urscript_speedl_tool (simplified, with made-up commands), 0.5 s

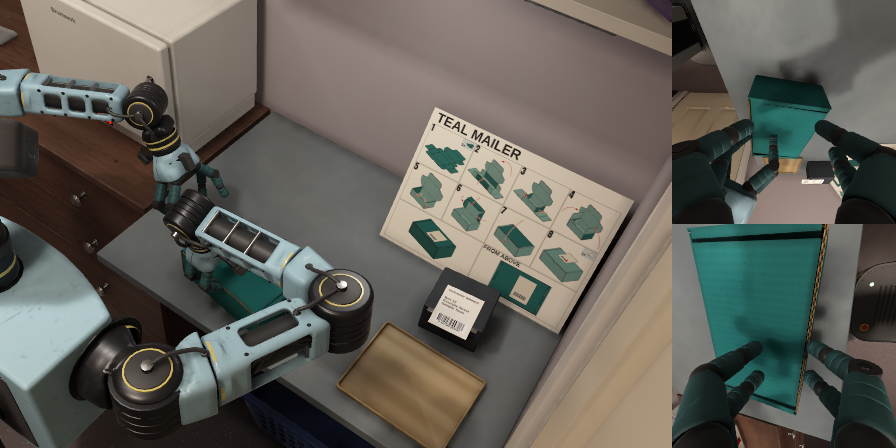R -124 1051 817, 15 95 28, -59 31 -74, 45, tips 18 -30 131, 19 31 131, -19 30 131, -19 -30 131. L -179 993 914, 38 89 -25, 54 0 84, 58, tips 18 37 123, 19 -37 123, -19 -67 129, -19 59 131. Base. Camera 1139, 7 74 67, 100 -9 0

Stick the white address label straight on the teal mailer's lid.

right: speedl(in_tool([0.095, -0.051, -0.138, 0.00, 0.00, 0.00]), a=5)
right: rq_move(199)
right: set_thumb([0.000, 0.015, 0.000])
right: set_index([0.000, -0.011, 0.001])
right: set_middle([0.000, -0.015, 0.000])
right: set_ring([0.000, 0.016, 0.000])
left: speedl(in_tool([-0.019, 0.024, 0.014, 0.06, 0.18, 0.14]), a=5)
left: rq_move(166)
left: set_thumb([0.000, -0.025, -0.020])
left: set_index([0.000, 0.023, -0.017])
left: set_middle([0.000, 0.018, 0.001])
left: set_ring([0.000, -0.016, 0.001])
set_base([0.000, 0.000, 0.000])
